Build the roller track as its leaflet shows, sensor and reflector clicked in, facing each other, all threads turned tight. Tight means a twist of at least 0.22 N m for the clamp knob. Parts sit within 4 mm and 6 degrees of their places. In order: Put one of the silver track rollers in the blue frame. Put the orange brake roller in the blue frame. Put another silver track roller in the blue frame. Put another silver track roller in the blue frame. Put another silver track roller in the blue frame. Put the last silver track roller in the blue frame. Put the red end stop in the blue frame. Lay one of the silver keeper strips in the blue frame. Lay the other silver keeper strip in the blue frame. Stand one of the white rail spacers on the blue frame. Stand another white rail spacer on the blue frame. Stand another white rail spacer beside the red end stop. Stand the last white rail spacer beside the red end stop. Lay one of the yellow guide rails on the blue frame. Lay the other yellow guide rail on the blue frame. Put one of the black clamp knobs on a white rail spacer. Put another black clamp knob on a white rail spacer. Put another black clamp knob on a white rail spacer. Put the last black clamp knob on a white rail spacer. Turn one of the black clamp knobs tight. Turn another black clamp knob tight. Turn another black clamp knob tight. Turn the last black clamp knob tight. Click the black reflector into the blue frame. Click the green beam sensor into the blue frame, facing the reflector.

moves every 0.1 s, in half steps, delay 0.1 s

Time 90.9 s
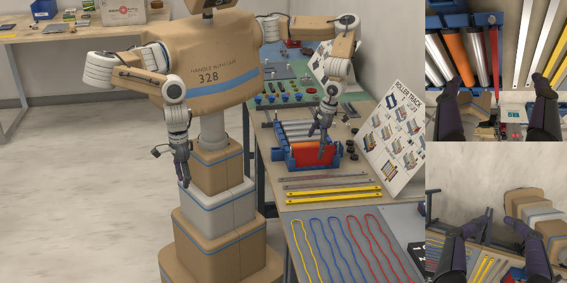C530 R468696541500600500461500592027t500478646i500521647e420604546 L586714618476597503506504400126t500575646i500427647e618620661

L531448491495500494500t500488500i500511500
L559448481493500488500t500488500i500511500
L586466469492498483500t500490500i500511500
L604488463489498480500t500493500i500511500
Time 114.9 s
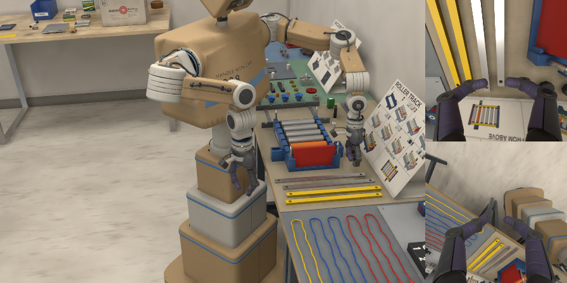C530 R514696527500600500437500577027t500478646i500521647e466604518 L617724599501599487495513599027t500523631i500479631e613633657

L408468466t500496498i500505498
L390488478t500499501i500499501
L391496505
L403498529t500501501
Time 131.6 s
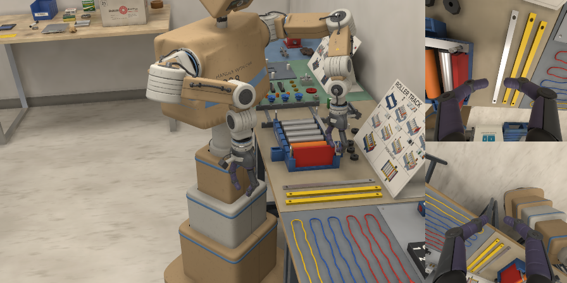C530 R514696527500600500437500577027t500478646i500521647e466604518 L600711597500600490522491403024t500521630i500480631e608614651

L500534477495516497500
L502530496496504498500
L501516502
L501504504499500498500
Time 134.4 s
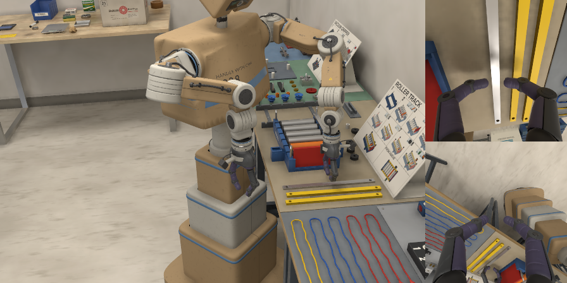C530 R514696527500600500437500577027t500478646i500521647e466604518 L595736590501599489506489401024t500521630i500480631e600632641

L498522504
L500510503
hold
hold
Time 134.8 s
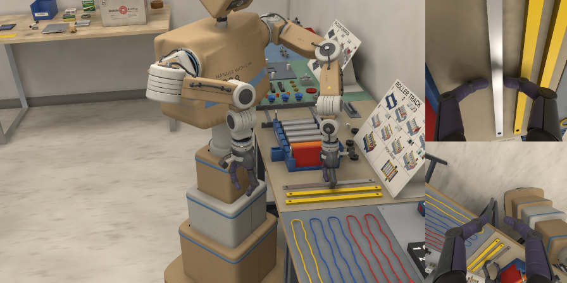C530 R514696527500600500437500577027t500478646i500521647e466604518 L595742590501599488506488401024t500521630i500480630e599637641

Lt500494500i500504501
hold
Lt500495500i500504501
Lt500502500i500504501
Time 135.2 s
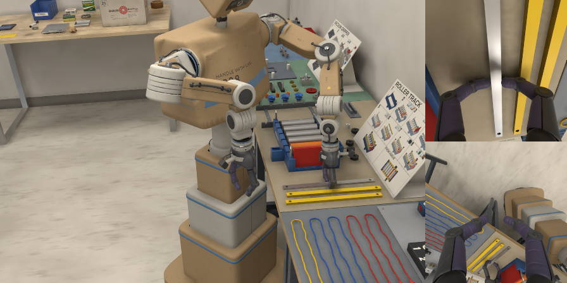C530 R514696527500600500437500577027t500478646i500521647e466604518 L595742590501599488506488401016t500516630i500483630e598637641

Lt500500499i500503499
Lt500493496i500512494
Lt500486492i500519488
Lt500485491i500521486
Lt500485491i500523485
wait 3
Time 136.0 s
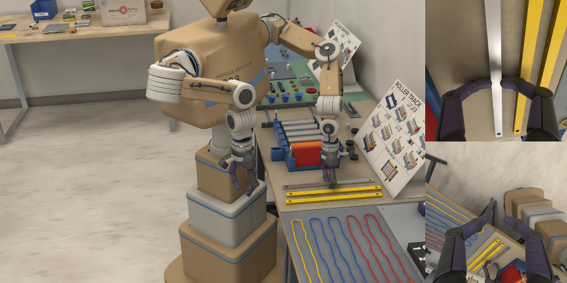C530 R514696527500600500437500577027t500478646i500521647e466604518 L595742590501599488506488401012t500515629i500486630e599637641

L500488503
L500474503
L498446504
L498416504
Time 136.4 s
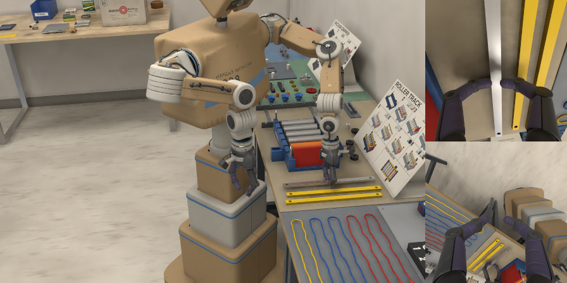C530 R514696527500600500437500577027t500478646i500521647e466604518 L595739590501599488506488401012t500515629i500486630e599635641

L495394507501492502500
L492388512503482503500
L482398519504462505500
L474414529505444506500
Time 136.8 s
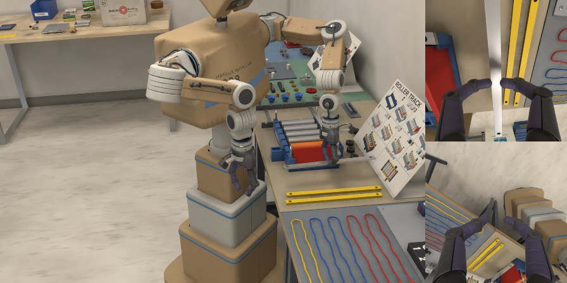C530 R514696527500600500437500577027t500478646i500521647e466604518 L593717591501599488516488402012t500515629i500486630e604621645

L470446532506434508500
L470474532506432508500
L470490532508432507500t500486491i500524483
L470496532508432507500e496500495
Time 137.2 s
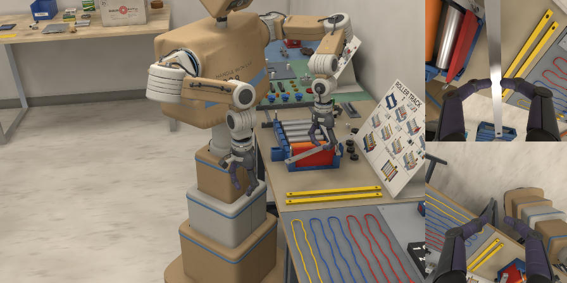C530 R514696527500600500437500577027t500478646i500521647e466604518 L587707597501600492561493421012t500515629i500486630e606615648

L467498532507430505500e496496495
L468496534505432503500e493490495
L471496531507436502500e492488493
L474496529507442502500e496498495
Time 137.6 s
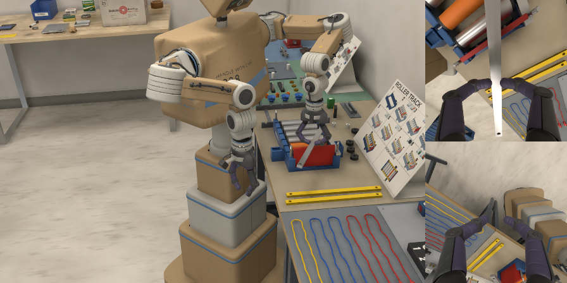C530 R514696527500600500437500577027t500478646i500521647e466604518 L580707604501600497593498462012t500515629i500486630e605615647

L481498521504458502500e496504495
L488498514501474502500e495494497
L493498508500488500500
hold
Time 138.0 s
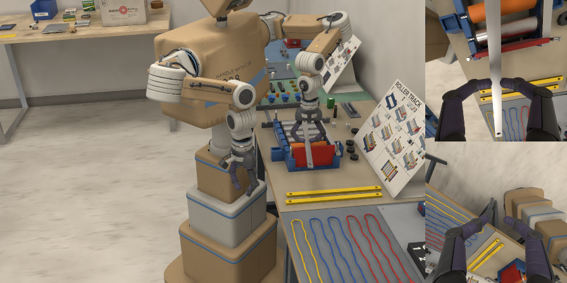C530 R514696527500600500437500577027t500478646i500521647e466604518 L576707607500600499599500490012t500515629i500486630e605613647

L498496504501500502500
L501496504
hold
B499500501
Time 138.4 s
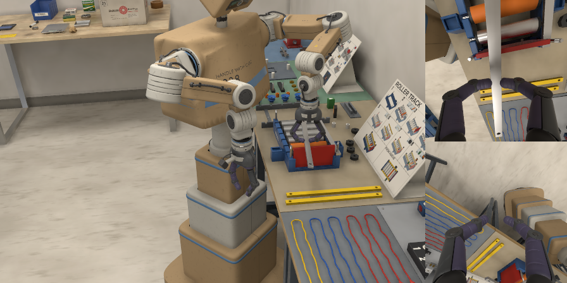C530 R514696527500600500437500577027t500478646i500521647e466604518 L576707608500600500600500490012t500515629i500486630e604613647

B492504505
B480510512
L498496510499500498500 B467515520
B457519527
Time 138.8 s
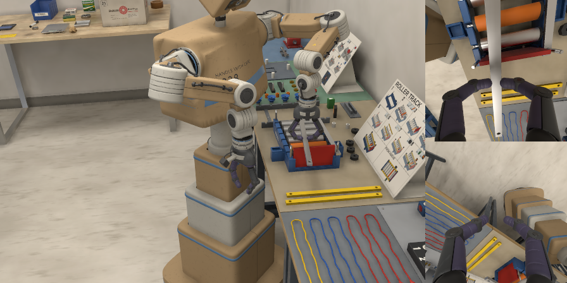C530 R515696533500600501434499576027t500478646i500521647e467604521 L575707615500600500600500493012t500515629i500486630e603613653

B452522530
Lt500486492i500524482 B449523532
B453521530
B461518525
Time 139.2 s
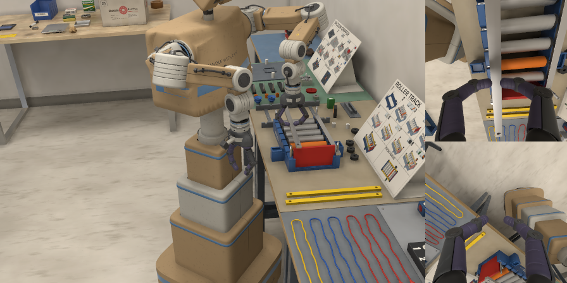C530 R514696556500600500428500569027t500478646i500521647e468604538 L566707644500600500600500502012t500515629i500486630e592613681

B474512516
B486507508
hold
hold
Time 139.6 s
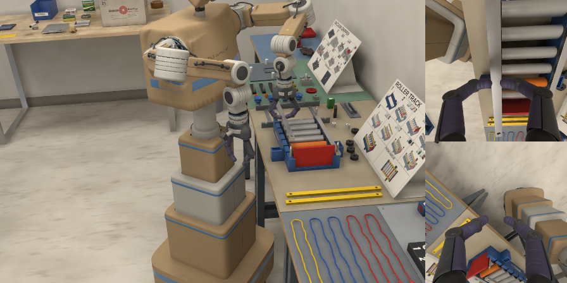C530 R513696566500600500425500566027t500478646i500521647e468604549 L562707656500600500600500506012t500515629i500486630e583613698

hold
hold
hold
hold
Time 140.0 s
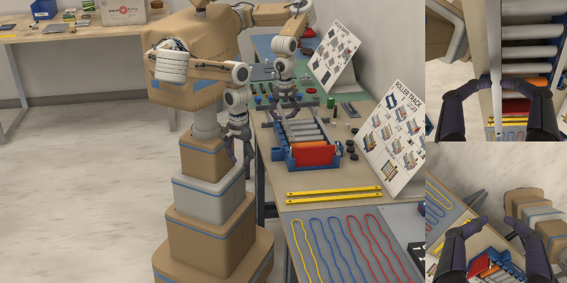C530 R513696566500600500425500566027t500478646i500521647e468604549 L562707655500600500600500506012t500515629i500486630e583613698

hold
hold
hold
hold
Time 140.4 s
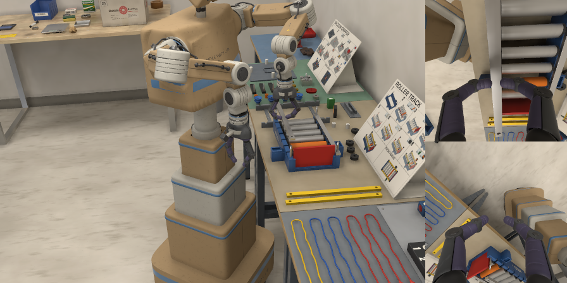C530 R513696566500600500425500566027t500478646i500521647e468604549 L562707655500600500600500506012t500515629i500486630e584613698

hold
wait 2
L497508503
L495520504500500497500
L497522503i500524481
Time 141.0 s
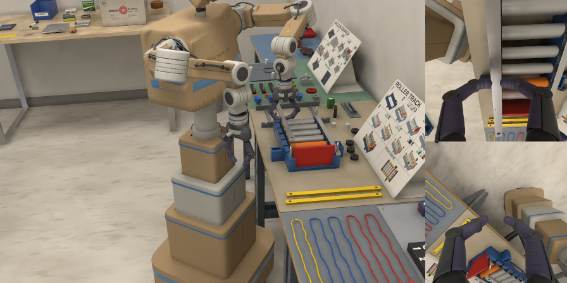C530 R513696566500600500425500566027t500478646i500521647e468604549 L562709655500600500600500506012t500515629i500486630e584614698

L498516501
L497508503
hold
hold
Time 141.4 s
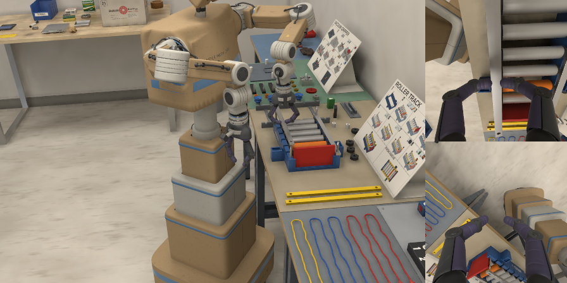C530 R513696566500600500425500566027t500478646i500521647e468604549 L562712655501600500600499506012t500515629i500486630e583617696

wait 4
L500500503
L500504503503500497500
L498506504
L499502506502500499500
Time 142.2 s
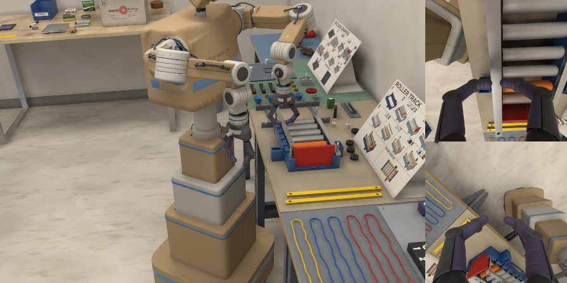C530 R513696566500600500425500566027t500478646i500521647e468604549 L562713655502600501600498506012t500515629i500486630e582617695

L498500507
L495500504
L496498501
L497498497t500486493i500524480
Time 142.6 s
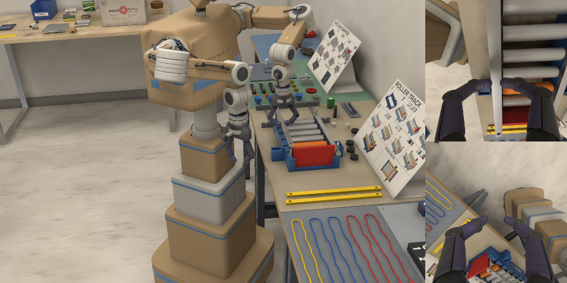C530 R513696566500600500425500566027t500478646i500521647e468604549 L561714656503600502600497506012t500515629i500486630e582618695

L500498497
L503500500
L504500505t500485491i500522483
L502498506t500480486i500511499
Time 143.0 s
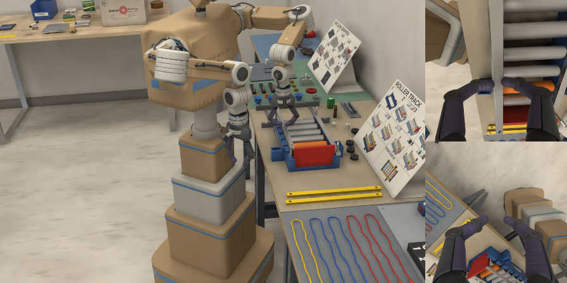C530 R513696566500600500425500566027t500478646i500521647e468604549 L562714655503600502600497506002t500515633i500496620e582618694

L501498507t500484488i500503511
L498498507t500484487i500503510
L495500507t500482485i500505507
L494500502t500480482i500506504
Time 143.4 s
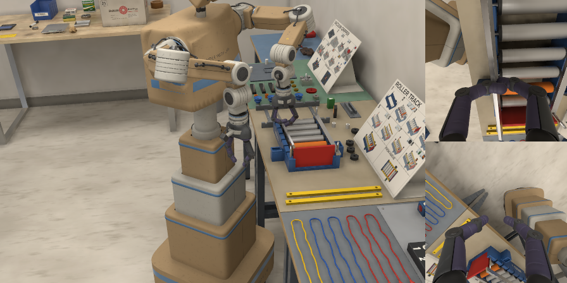C530 R513696566500600500425500566027t500478646i500521647e468604549 L562715655503600502600497506000t500509634i500509615e582618695

L494500499t500479482i500506503
L496498498t500478481i500506502
L502498499
L504498502t500477480i500507501
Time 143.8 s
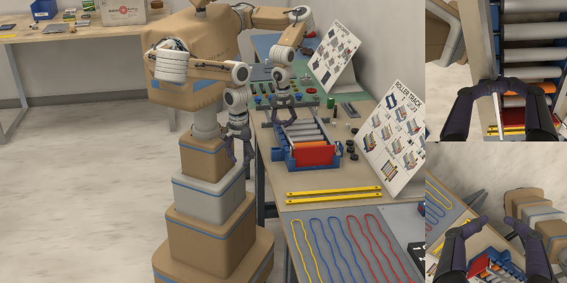C530 R513696566500600500425500566027t500478646i500521647e468604549 L561715655503600502600497506000t500508635i500511617e582619694

L504498505
L502498506
L501500507i500508499
L498500507
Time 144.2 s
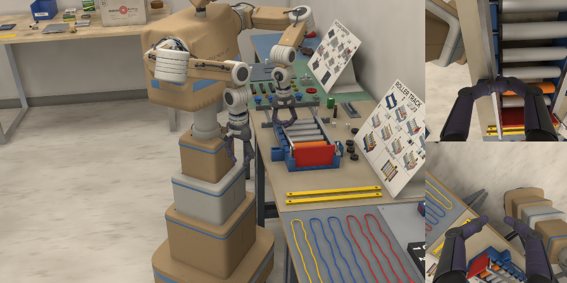C530 R513696566500600500425500566027t500478646i500521647e468604549 L562716655503600502600497506000t500506636i500511618e582619694

L495498504
L496498501
hold
hold
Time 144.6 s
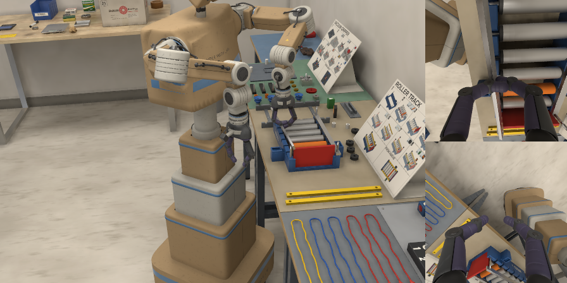C530 R513696566500600500425500566027t500478646i500521647e468604549 L562716655503600502600497506000t500506636i500511618e582620694

L500498503
hold
hold
Lt500500496i500485513
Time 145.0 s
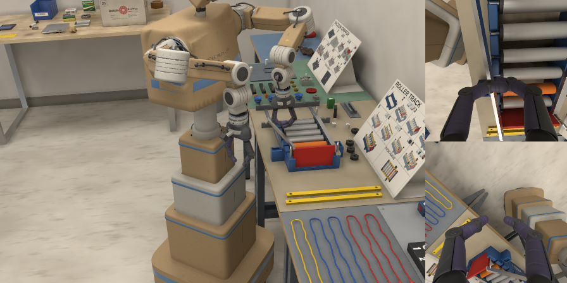C530 R513696566500600500425500566027t500478646i500521647e468604549 L562716655503600502600497506000t500504633i500511617e582620694

Lt500501497i500485514
hold
L500498503
hold
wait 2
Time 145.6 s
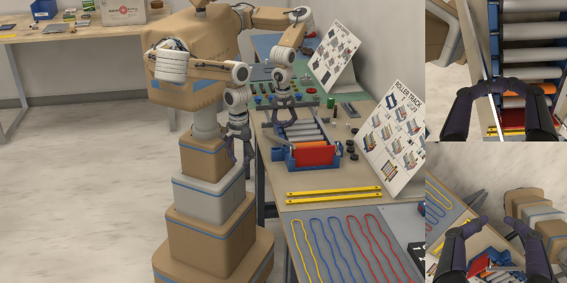C530 R513696566500600500425500566027t500478646i500521647e468604549 L562716655503600502600497506000t500507634i500509618e582620694

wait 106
Li500489510
Lt500503502i500486514
Lt500519511i500471527
Lt500541516i500439531
Lt500552510i500433520
Lt500546501i500447504
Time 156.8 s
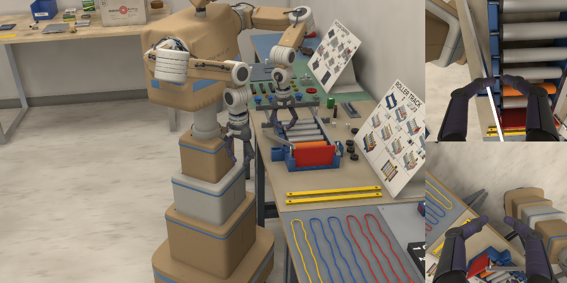C530 R513696566500600500425500566027t500478646i500521647e468604549 L562716655503600502600497506028t500527645i500482644e582620694

Lt500528496i500471496
Lt500513497i500486497
Li500494498
Lt500502499
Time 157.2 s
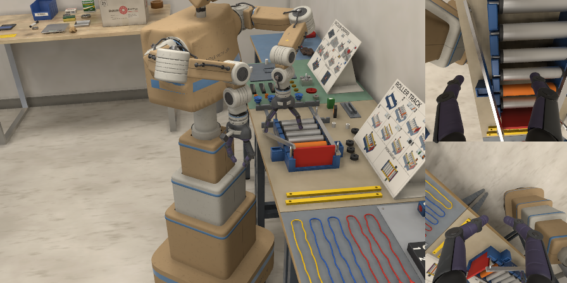C530 R513696566500600500425500566027t500478646i500521647e468604549 L562716655503600502600497506126t500573647i500429647e582620694

Lt500497500i500503500
L494498502496496495500t500488500i500511500
L490498503492492491500t500487500i500511500
L484500503487490487500t500490499i500510499
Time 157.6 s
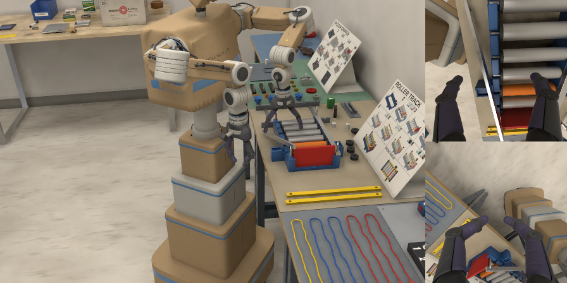C530 R513696566500600500425500566027t500478646i500521647e468604549 L561716655504600501600496507122t500570647i500431647e582620694

L480502501482486484500t500493499i500510499
L477502500481484482500t500495500i500511500
L477500500481484482500t500495500i500512500e476500470
L476500502479484484500t500494500i500512500e467490462
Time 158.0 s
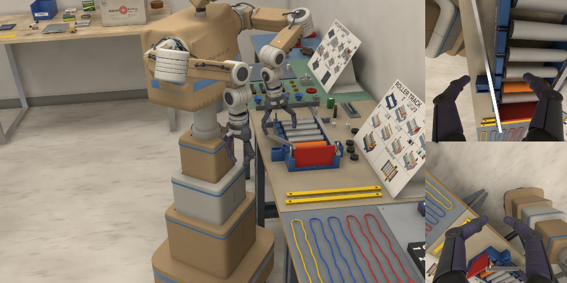C530 R513696566500600500425500566027t500478646i500521647e468604549 L558717654516598491597486518096t500558646i500445646e580621692

L478502502479486484500t500493500i500512500e461490462
L483502504483488488500t500492500i500512500e468504467
L490498503488492492500t500492500i500512500
L494498502493496495500t500492500i500512500
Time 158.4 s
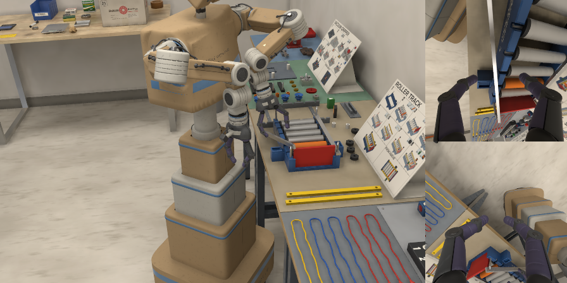C530 R513696566500600500425500566027t500478646i500521647e468604549 L554718654528594479593479531074t500550646i500459647e573620684

Lt500492500i500512500
Lt500491500i500512500
Lt500488500i500512500
Lt500488500i500505500
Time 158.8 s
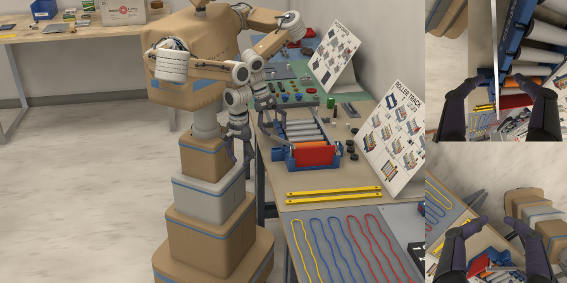C530 R513696566500600500425500566027t500478646i500521647e468604549 L553718654531592477592478533049t500539646i500473647e571621682

Lt500488500i500505500
Lt500488500
Lt500496499i500509498
Lt500497500i500501500
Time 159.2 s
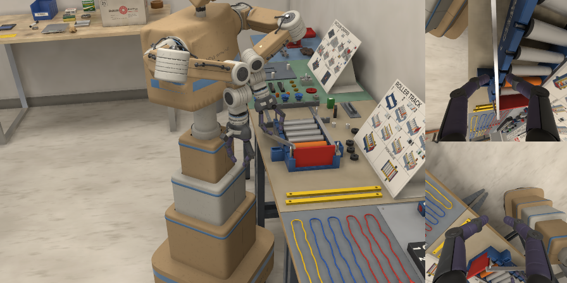C530 R513696566500600500425500566027t500478646i500521647e468604549 L553718654531592477592478533027t500524646i500481647e571620682

Lt500494498i500508497
Lt500499501i500497501
Lt500497499i500505498
Lt500500501i500496501
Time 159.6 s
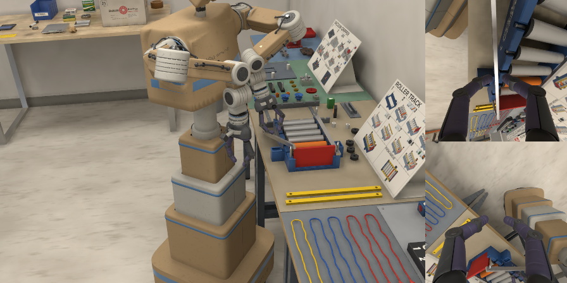C530 R513696566500600500425500566027t500478646i500521647e468604549 L553718654531592477592478533017t500519646i500485646e571620682

Li500497501
hold
hold
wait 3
L503508500
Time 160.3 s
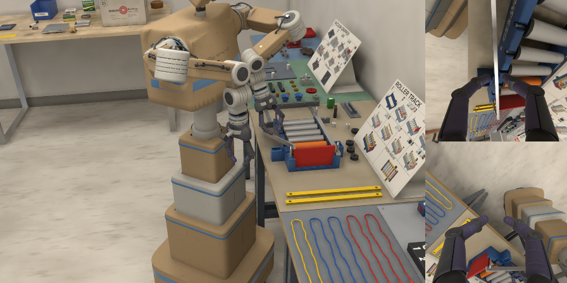C530 R513696566500600500425500566027t500478646i500521647e468604549 L553718654531592477592478533019t500519646i500483646e571620682

L506520498
L507524497
L506522498
L504516499
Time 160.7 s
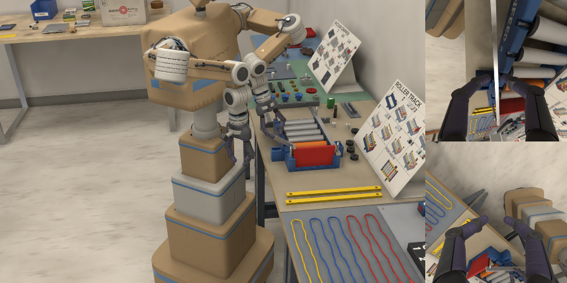C530 R513696566500600500425500566027t500478646i500521647e468604549 L555722653531592477592478533019t500519646i500483646e571624682

L503510500
L501504502
hold
Lt500495500i500505500
hold
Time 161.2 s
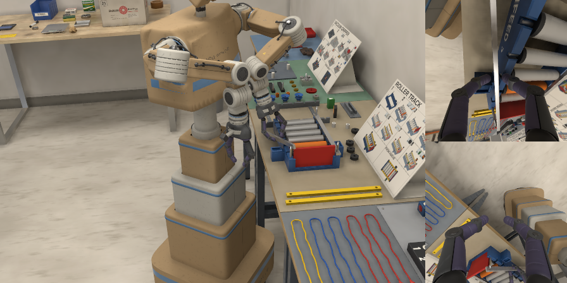C530 R513696566500600500425500566027t500478646i500521647e468604549 L555724652531592477592478533019t500519646i500483646e572626683

Lt500495500i500505500
L497500503500500500500t500494500i500505500
Lt500494500i500505500
Lt500493499i500505500
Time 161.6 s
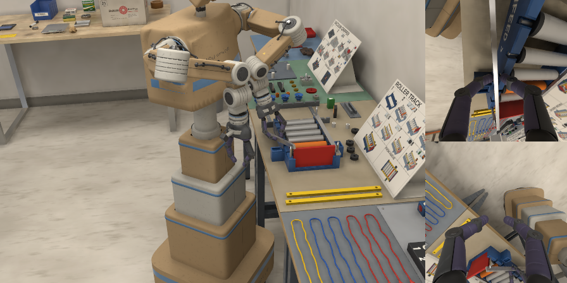C530 R513696566500600500425500566027t500478646i500521647e468604549 L556724652531592477592477533011t500515647i500488647e572626683

Lt500492499i500505500
Lt500492499i500501500
Lt500489495i500513494
Lt500481490i500525486
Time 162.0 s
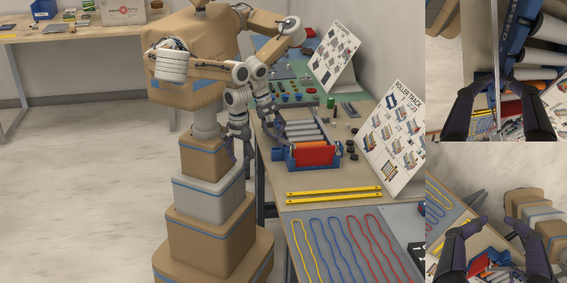C530 R513696566500600500425500566027t500478646i500521647e468604549 L556724652532592477591477533006t500513648i500491648e571626682

Lt500475485i500534477
Lt500478487
Lt500478488i500534478
Li500533479
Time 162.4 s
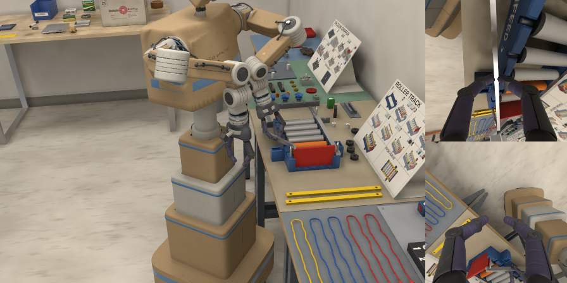C530 R513696566500600500425500566027t500478646i500521647e468604549 L555724652531592477592477533001t500510645i500492646e572626683

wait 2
L500490503
L500480503
L500474503t500484492i500526485
L501472504502502499500t500490496i500518491
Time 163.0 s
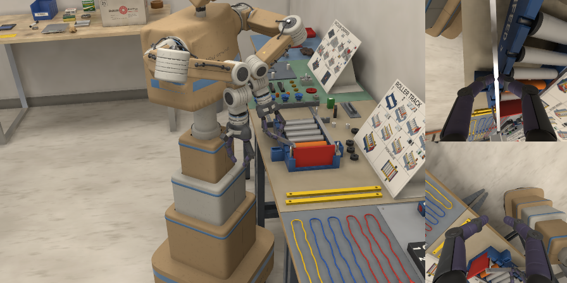C530 R513696566500600500425500566027t500478646i500521647e468604549 L555723652531592477592478533001t500510645i500492646e572625683

L504470505506504501500t500489496i500519491
L507470505510506500500t500486494i500522488
L507474505513508500500t500483492i500525486
L508474507514508502500t500481491i500528483
